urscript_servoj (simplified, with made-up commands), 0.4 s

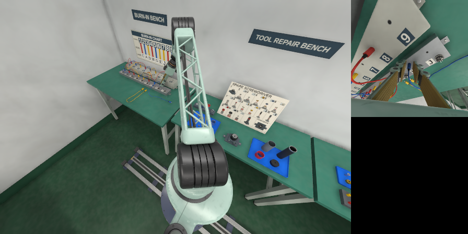R joints 52 68 65 37 52 -114, 777 -685 865, 39 28 -88, -61 79 -1, 26. Torso joints 224. Base. Camera 23 147 1648, 36 -52 -78, -82 -57 0
servoj([0.9033, 1.1918, 1.1320, 0.6535, 0.9123, -1.9958])
rq_move(218)
set_torso([0.224])
set_base([0.000, 0.000, 0.0000])

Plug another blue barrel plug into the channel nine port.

servoj([0.9009, 1.0988, 1.1852, 0.5972, 0.9257, -1.9282])
set_base([0.000, 0.000, 0.0002])
